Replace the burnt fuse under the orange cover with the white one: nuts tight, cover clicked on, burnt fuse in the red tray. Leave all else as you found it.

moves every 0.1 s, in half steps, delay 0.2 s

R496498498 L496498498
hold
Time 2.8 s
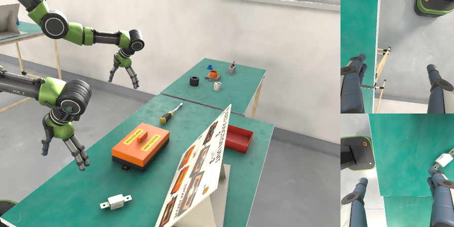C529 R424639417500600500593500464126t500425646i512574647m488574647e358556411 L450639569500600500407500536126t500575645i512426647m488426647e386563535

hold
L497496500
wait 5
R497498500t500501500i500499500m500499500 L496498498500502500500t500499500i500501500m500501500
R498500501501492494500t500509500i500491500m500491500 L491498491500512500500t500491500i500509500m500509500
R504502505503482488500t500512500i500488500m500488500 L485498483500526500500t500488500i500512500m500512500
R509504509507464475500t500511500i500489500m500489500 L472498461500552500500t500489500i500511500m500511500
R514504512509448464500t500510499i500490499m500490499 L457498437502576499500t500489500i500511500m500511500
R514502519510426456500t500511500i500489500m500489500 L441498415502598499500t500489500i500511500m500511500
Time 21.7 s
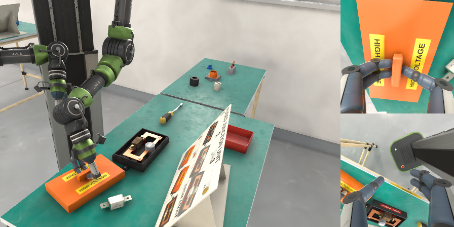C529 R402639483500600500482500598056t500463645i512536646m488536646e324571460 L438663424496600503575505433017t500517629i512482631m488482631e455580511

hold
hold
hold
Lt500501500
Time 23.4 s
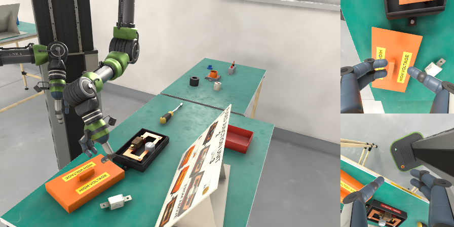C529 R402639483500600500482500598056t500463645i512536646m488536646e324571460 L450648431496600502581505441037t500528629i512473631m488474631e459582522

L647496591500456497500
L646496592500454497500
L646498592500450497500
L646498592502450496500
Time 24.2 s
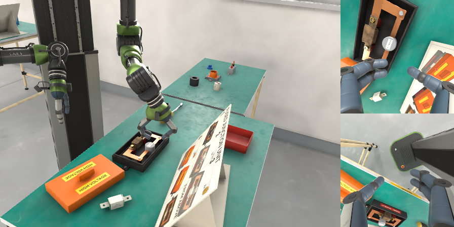C529 R402639483500600500482500598056t500463645i512536646m488536646e324571460 L498646460496600500599504489037t500528629i512473631m488474631e460583545

L650496584500444497500
L654496576500446497500
L658498568502446496500
L663498558502446496500
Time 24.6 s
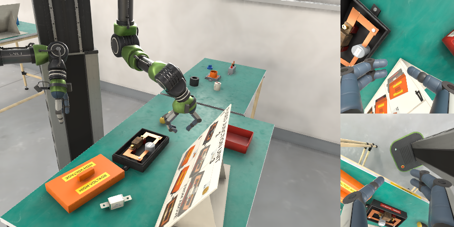C529 R402639483500600500482500598056t500463645i512536646m488536646e324571460 L522645474497600499598503521037t500528629i512473631m488474631e457583543

L665496551502448496500
L667496547503450498500
L668494544503452498500
L668494544503452498500
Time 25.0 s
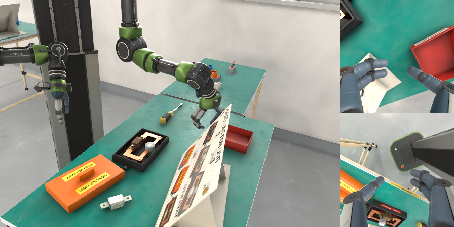C529 R402639483500600500482500598056t500463645i512536646m488536646e324571460 L549645484498600498587503549037t500528629i512473631m488474631e465583532

L668494544502456496500
L668494544502458496500
L665494544502464496500
L650492540502470499500
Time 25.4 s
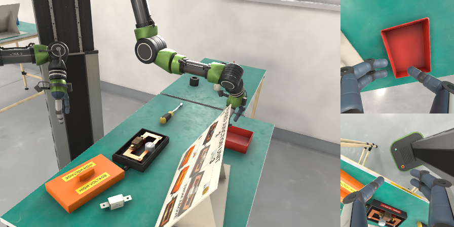C529 R402639483500600500482500598056t500463645i512536646m488536646e324571460 L576645491499600499572502570037t500528629i512473631m488474631e486580521

L629492535502476499500
L595492525500482497500
L565494518
L533494511500494497500
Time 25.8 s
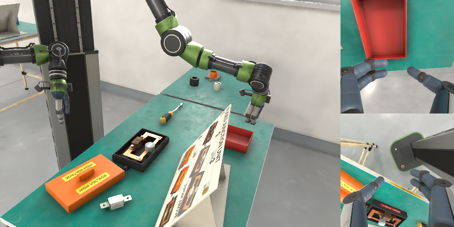C529 R402639483500600500482500598056t500463645i512536646m488536646e324571460 L600644497499600500559501581037t500528629i512473631m488474631e510568514

hold
hold
hold
hold
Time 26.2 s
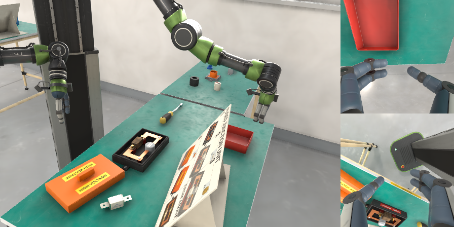C529 R402639483500600500482500598056t500463645i512536646m488536646e324571460 L607644499500600500556500583037t500528629i512473631m488474631e520561513

hold
hold
L497498500
L494498499
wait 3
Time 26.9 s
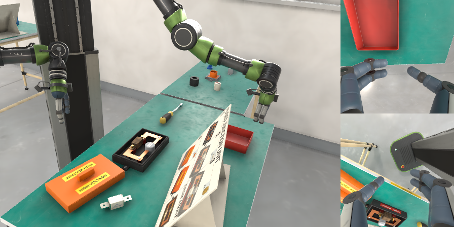C529 R402639483500600500482500598056t500463645i512536646m488536646e324571460 L607644498500600500556500583037t500528629i512473631m488474631e520561513

hold
B498504503
B494514511
L500498503 B488528522
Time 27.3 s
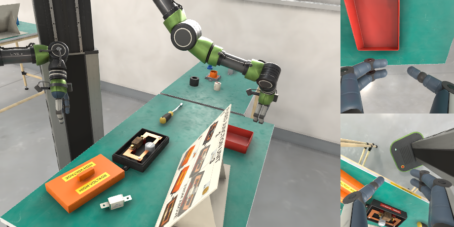C529 R402639483500600500482500598056t500463645i512536646m488536646e324571460 L606644498500600500556500583037t500528629i512473631m488474631e519562513

R504498509500500500500 B484540530
B482545534
B483542532
B486532525
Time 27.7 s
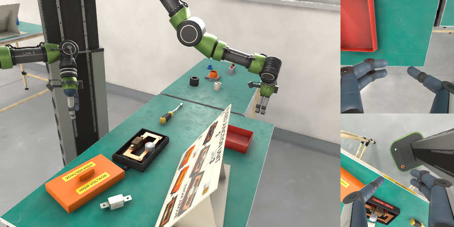C529 R413639493500600500476500597056t500463645i512536646m488536646e335571464 L616643522501600500550499587037t500528629i512473631m488474631e527562528

B492517514
hold
hold
hold
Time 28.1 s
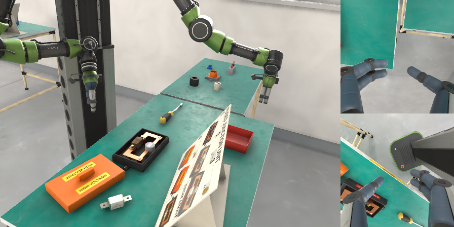C529 R425639506499600499470500595056t500463645i512536646m488536646e349571471 L626645548499600499544501590037t500528629i512473631m488474631e536562549

hold
hold
hold
hold
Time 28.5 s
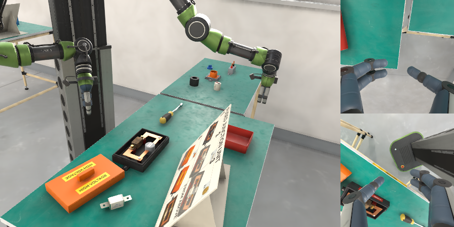C529 R422639502500600501470499595056t500463645i512536646m488536646e348571471 L623643544501600501544499590037t500528629i512473631m488474631e535561548

hold
hold
hold
hold
